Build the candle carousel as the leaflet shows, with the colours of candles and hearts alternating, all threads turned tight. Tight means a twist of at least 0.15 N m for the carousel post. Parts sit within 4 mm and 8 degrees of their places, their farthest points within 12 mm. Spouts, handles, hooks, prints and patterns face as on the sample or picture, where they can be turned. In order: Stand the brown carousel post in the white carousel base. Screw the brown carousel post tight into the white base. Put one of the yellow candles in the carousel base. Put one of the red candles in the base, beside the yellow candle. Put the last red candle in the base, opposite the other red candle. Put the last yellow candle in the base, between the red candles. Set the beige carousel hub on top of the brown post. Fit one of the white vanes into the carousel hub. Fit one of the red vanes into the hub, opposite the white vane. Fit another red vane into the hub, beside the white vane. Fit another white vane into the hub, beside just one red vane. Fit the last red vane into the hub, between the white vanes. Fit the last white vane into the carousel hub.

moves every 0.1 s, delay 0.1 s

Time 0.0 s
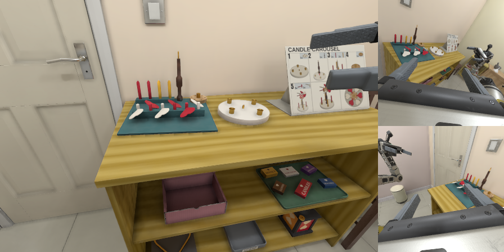C530 R542508308409517537532473591110e604569286 L436500285567517572574480436110e387561248 E480530

hold
R500498500 L500498500
R500494500e500494500 L500494500e500494500
R500489500e499489500 L500489500e500489500
R500484500e499484500 L500484500e500484500
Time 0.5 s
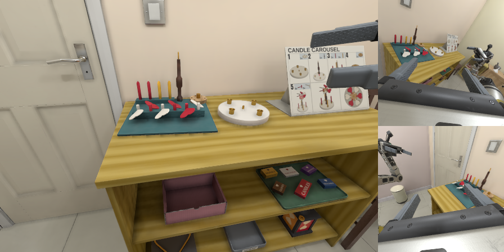C530 R542507308409517537532473591110e604570286 L436499285567517572574480436110e387562248 E480530

R500479500e501479500 L500479500e499479500
R500473500e504473500 L500473500e499473501
R500474500e503474500 L500474500e499474501
R500478500e501478500 L500478500e500478500
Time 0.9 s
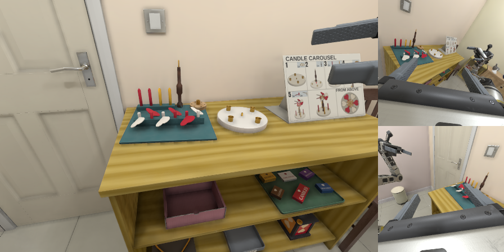C530 R542506308409517537532473591110e604569286 L436498285567517572574480436110e387561248 E480530

R500480500e500480500 L500480500e500480500
R500480500e499481500 L500480500e500481500
R500480500e499480500 L500480500e500480500
R500481500e499481500 L500481500e500481500
